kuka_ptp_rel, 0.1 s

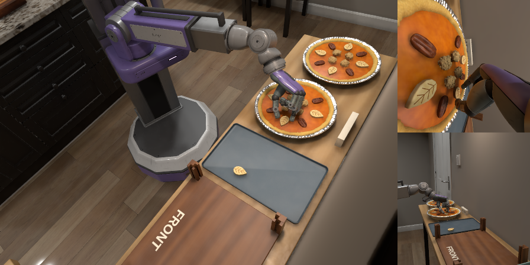R joints -27 96 109 -34 -53 -12, 733 232 892, 38 -54 -75, 82 57 0, 10, tips 14 26 122, 15 68 123, 7 34 81, -7 30 74, -17 31 66. Torso joints 495. Base. Camera 1094 -153 1543, -57 17 -80, 49 85 -17

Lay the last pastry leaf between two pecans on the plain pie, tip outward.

PTP_REL {A1 0.32, A2 0.23, A3 4.0, A4 -2.26, A5 -1.87, A6 2.79}
GRIP(18.9)
SET_middle({middle_x 0.0, middle_y 0.1, middle_z 1.1})
SET_ring({ring_x -0.3, ring_y 0.5, ring_z 1.2})
